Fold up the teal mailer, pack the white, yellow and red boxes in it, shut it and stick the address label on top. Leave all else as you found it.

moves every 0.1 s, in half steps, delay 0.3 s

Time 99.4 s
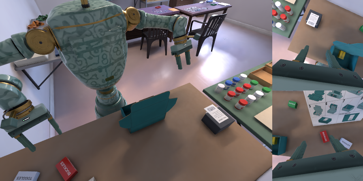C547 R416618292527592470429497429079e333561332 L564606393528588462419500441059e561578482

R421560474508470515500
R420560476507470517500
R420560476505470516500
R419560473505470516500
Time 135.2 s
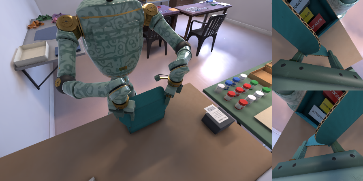C547 R484641333502600505598499480070e415601355 L541639362495600501543501590069e569597429

R509496516512528490496 L479498500500472513500
R510496512509518491509 L483498498500482509500
R509496509 L488498498499494506500
hold
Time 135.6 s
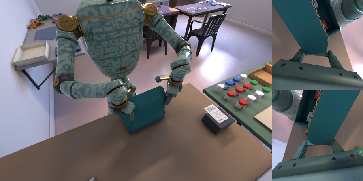C547 R484641336507599511589499455069e413601354 L539639363486599501519502598069e570598431

hold
hold
hold
R505498507503504495490 L491498500497496505490
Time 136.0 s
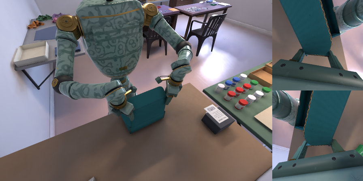C547 R485641337510599513585498447069e412601354 L538639363484599500510502599069e571598431

R507496508506512494490 L488498501498488508490
R507496508508522493490e494512506 L487498500499476511490
R509496509511530492500 L487498500499468515500
R508496511509536491500 L487498500497464514500
R508496511506536492500 L488498498498464508500
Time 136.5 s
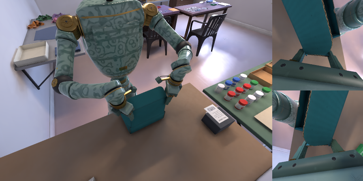C547 R485641337512598514582498443068e412602355 L537639363482598499505502600068e571599432

R507496508505536496490 L488498498497464505490
R509496509504534497500 L489498499498466504500
R511498510504528497500 L488498498499472502500
R511498510504522497490 L486498497499476502490e495510502
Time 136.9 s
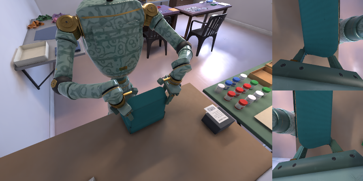C547 R487641339520597514564498423065e409604356 L535639363477597493478502598065e572600434

R513498509502524496500 L484498496497476501500
R512500511499526497500 L482500495496476500500
R505506521490516493500 L481506506487486495500
R497512528479504489500 L479512518476496490500
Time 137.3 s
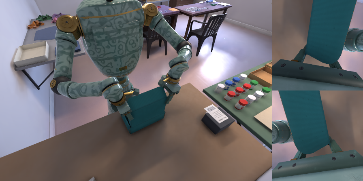C547 R488641340523597509545498411063e408604356 L533639362478597488455501589062e573601436

R491516534471498487500e462542534 L477516526469502486500
R491518534468494488500 L479520527468506483500
R489522533467490489500 L481522528469512481500
R489524530466486491500 L481524528472516481500
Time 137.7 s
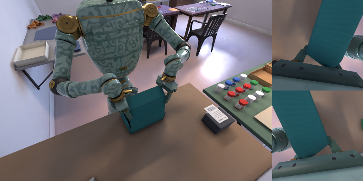C547 R488642342530595497532487406062e403608359 L531640364484596476445512583062e573604440

R489528530467486494500 L482526529473516479500
R490528527465486493500 L483528527473516479500
R490530524468490492500 L484530526474512482500
R489530521469496490500 L485532524473508483500
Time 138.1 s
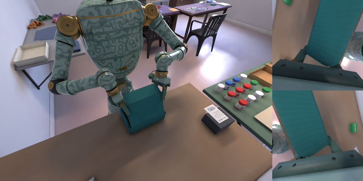C547 R485646348541588476533461414062e392616368 L529644369495588453453539579062e574611453

R491530518471498491500 L486532522473506486500
R493526514475500491500 L487528520479504489500
R494518508486500497500 L490520515489504492500
hold
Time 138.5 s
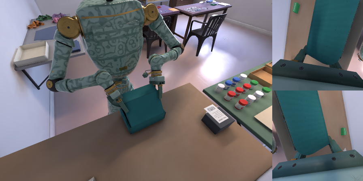C547 R483651352551575458533437430062e382621377 L528649374505575434464563569062e572617465

hold
hold
R501504498501502503512
hold
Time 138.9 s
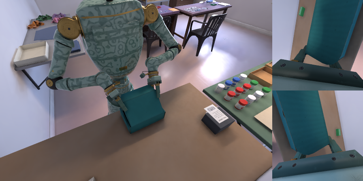C547 R481654355555566449530428438062e378623383 L526652376509566425468573560062e570620472

hold
hold
R486488488503500506500
R465466472510502512500
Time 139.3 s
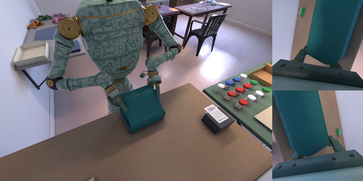C547 R482655355555567449530428438074e378623383 L526652376509566425468573560062e570620472

R462444464518504517500
R478424464523504521500
R495416475525504525500
R506422485526504527500
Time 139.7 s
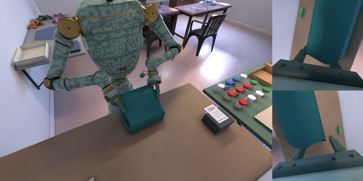C547 R477651351550572452533433433075e377620380 L526652376508565425465573559062e570620472

R519440499528504528500
R536466521529504527500
R552490543527504526500
R562508558527504526500
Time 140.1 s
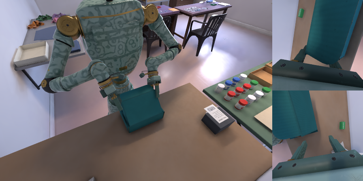C547 R476634346535587466541453422074e386613367 L525652377507566425469573561062e571620472

R567516565529504527500
R567516567527504526500
R560512561525504522500
R549510548520502517500e577484509
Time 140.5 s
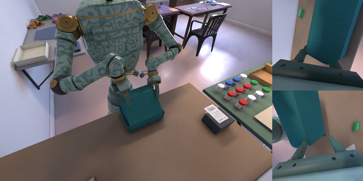C547 R488633356516597484545478413074e407605356 L525652377507566425469573561062e571620472

R532506530514502512500
R515502515
hold
hold
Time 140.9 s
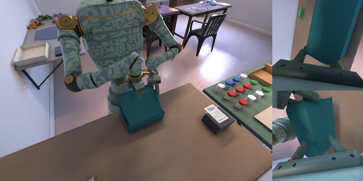C547 R499636367500600500544500410074e428598355 L525652377507566425469573561062e571620472

hold
R490510502501500498479
R480518503
R487524500
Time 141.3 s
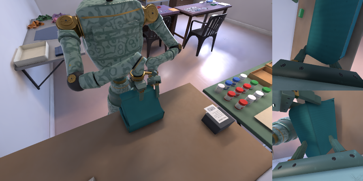C547 R500636368499600501544501410074e430597356 L525652377507566425469573561062e571620472

R499528497
R508534493
R509542487
R508544484
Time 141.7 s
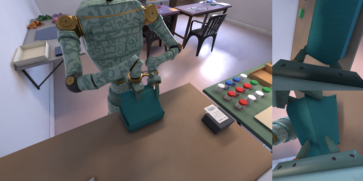C547 R498640368500600501544501410053e427600356 L525652377507566425469573561062e571619472

R508540484e501532523
R506526489
R503512495
R499508497498500499497
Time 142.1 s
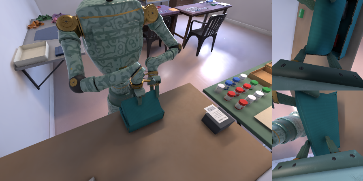C547 R499648366499600502544502410054e428605360 L525652377507565424470574561062e571620472

R499506497498500499509
hold
hold
L504504500506498501514
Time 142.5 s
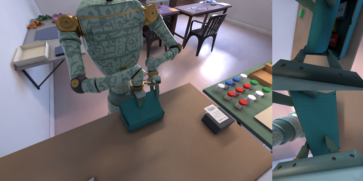C547 R500649365500600501544501410052e428608362 L525652377507565424470574561062e571619472

hold
hold
L500502500
L505500503
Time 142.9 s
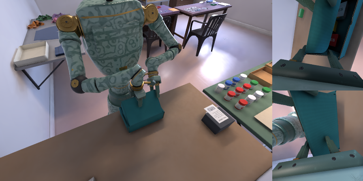C547 R500650365500600501544501410053e428608362 L526653377507566425469573561076e571619472

L536494517506500501500
R501506498 L569488532512498502500
R499510502496500500500 L578480532522496505500
R497514505488500496500 L573474525529496504500
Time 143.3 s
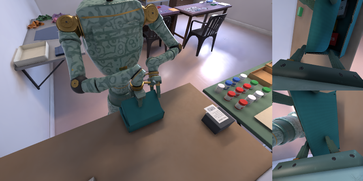C547 R500650366500600501544501410053e428608362 L527653377507567427469572563076e571619472

R494520506484500492500 L566470521534496504500
R494526508479500489500 L560470520533496506500
R493528510477500488500 L548472516528496506500
R493528510477502488500 L535478511522498505500
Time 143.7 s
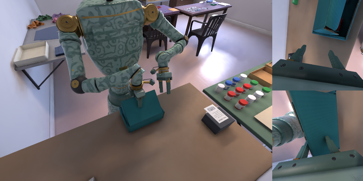C547 R499651366502600495544494410053e427609362 L543648383507579439466559573076e581608476

R494526508476502490500 L520488506
R494526506478500491500 L506496501504500500500
R494524503482500491500
R494520503486500493500
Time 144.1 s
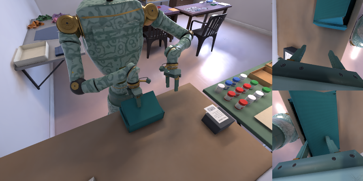C547 R498656368512597477543474413054e422616366 L552643387505589455462544582076e587598474

L500500500
R497506501498500499500
hold
hold
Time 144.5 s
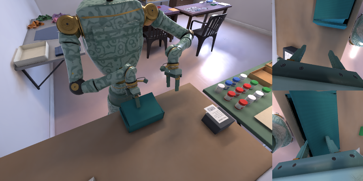C547 R498660369518592465541460418054e418620370 L553643387505590456462543582076e587598474

hold
hold
L498500499
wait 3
R494502508507502504510
R489502517514502507500
R489506521519500510500
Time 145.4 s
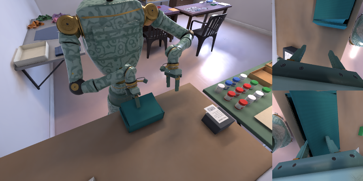C547 R498661369518592464541460418054e418620370 L553643387505590456462543582076e587598474

R492512520525500513500 L500500500
R494516515533500515500
R497518510536500517500
R497516505529500513500
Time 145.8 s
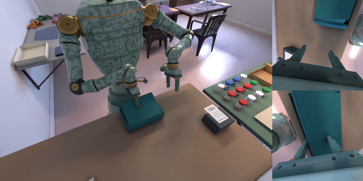C547 R496661372514595471542468415065e418620370 L553643386505590456463543582076e587598474

R498512504519500510500
R499512502512500507500
R499510502507500504500
R499508502
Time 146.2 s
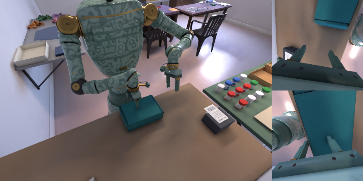C547 R495665374503600494544493410064e421618369 L553644386505590456462543582076e587598474

R499506502
R499488502e500500500
R497468501
R488460493502508496500
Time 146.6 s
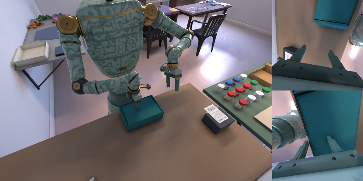C547 R495665374500600499544499410064e423618369 L553643386505589456463543582076e587598474

R473466483498518495500
R458466473497526492500
R448460466497532489500
R443456466496536486500e428484482
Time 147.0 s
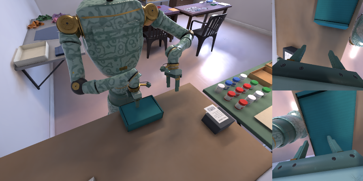C547 R494660373501600500542499409064e422616367 L553644386505590456462543582076e587598474

R443456466495538488500e430484488
R443456463497538489500
R443456463497536489500
R442456465497536489500
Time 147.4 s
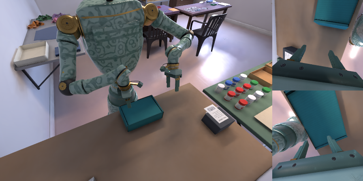C547 R484652367509600496520494402064e408613362 L553644386505590456462543582076e587598474

R442454465497536489500
R443454463495536488500
R443456463495536488500e433472507
R443456463498536487500
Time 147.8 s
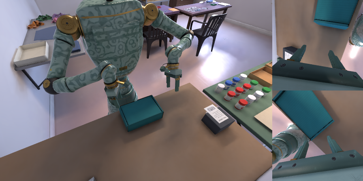C547 R472643359516598490492491401064e393607360 L553644386505590456462543582076e587598474

R442456465497536489500
R442456465495536488500
R443456463495536488500
R443456463497536489500
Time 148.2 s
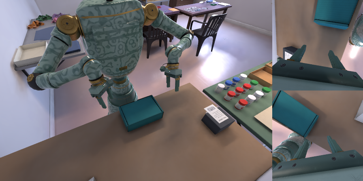C547 R459633351521596482464490407064e378600361 L553644386505590456462543582076e587598474

R441454462498538487500
R442456465496536486500
R442456465495536488500
R442456465495536488500e452450531
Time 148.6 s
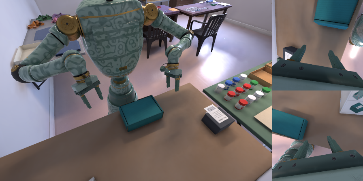C547 R447624343523593472439492421064e364590365 L553644386505590456463543582076e587598474

R443454463497536489500
R452462470497530489500
R465472477497522492500
R479486489
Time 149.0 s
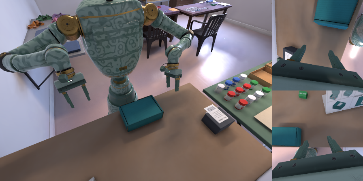C547 R434614335523590463419496441064e352579371 L553644386505590456462543582076e587598474

hold
hold
hold
hold
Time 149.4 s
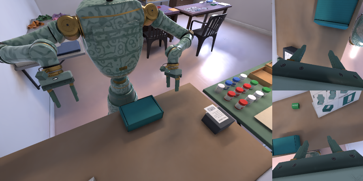C547 R426608330521588458410500455064e346570376 L553643386505590456462543582076e587598474

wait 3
B502500500
B507500501
R502500501 B514499503
R503502499500502500500 B520498505
B523497505
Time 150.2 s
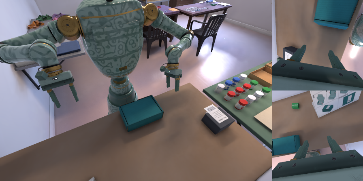C547 R426608330521588458411500455064e346570376 L553643386505589456463543582076e587598473

R499500497 B523498505
B519498504
B513499503
hold
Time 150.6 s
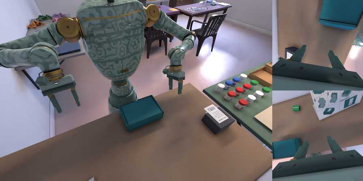C547 R430609322521588458411500455064e350570367 L556644380506590456462543582076e590598468

hold
hold
hold
hold
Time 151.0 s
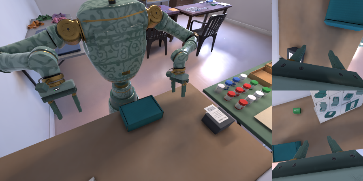C547 R434608316521588459411500454064e353570361 L559644375506590456461543582076e592598463

L522504498501498498486
L544506494504498497500
L568510491504496497500
L586514487505496496500
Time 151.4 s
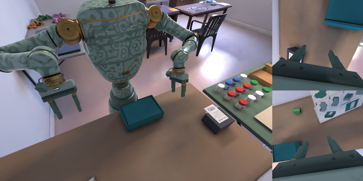C547 R434608316522588458411500454064e353570361 L559644375506590456461543581076e592598463

L591516487506496497500
L591514487506494497500
L591514487505494496500
L592514485505496496500
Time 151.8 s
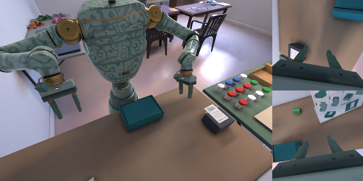C547 R433608316522588458411500454064e353570361 L573646373509591459460541582062e593596465

L589514486505496496500
L588514488506494494500
L574512489
L555508490502496496500
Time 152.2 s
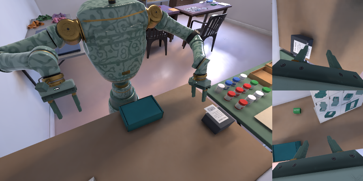C547 R433608316522588458411500454064e353570361 L593650370513592463458539582062e593595463

L529504497
hold
L500498500
hold
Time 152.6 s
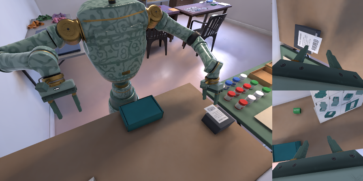C547 R433608316522588458411500454064e353570361 L609652367517593467457537582062e593595458

L501502498
L505510491500502500500
L509518482500504500500
L511522479500504500500
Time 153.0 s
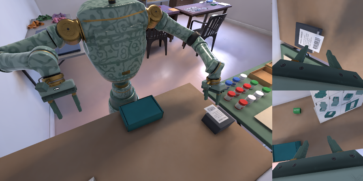C547 R433608316522588458411500454064e353570361 L610653367517593467456538582062e593595458

L511524479500504500500
L509528482
L507534486
L506536489
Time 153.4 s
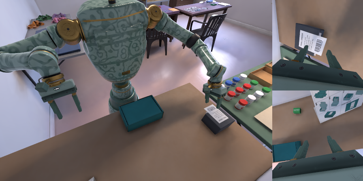C547 R433608316522588458411500454064e353570361 L612657363516593466458537583062e591597454

L505530491
L504512493
L504494493
L504482493
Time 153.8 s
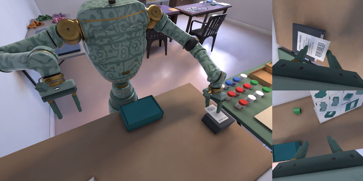C547 R433608316522588458411500454064e353570361 L613664360516593466459537583062e589600449

L504478493
L505474491
L505476491
L503478490
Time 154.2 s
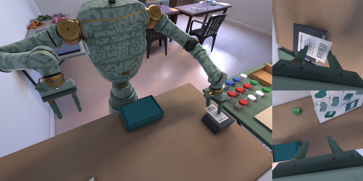C547 R433608317522588458411500454064e353570361 L614663358516593467459537583063e588600447

L502480492
L502486496
hold
hold
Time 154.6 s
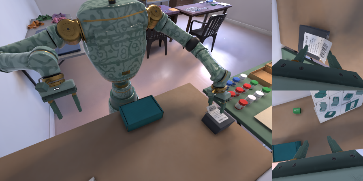C547 R433608316521588458411500454064e353570361 L615658356516593466459537583062e589599446

hold
L499500502500500500460
L498502504500500500460
L496504507500500500460
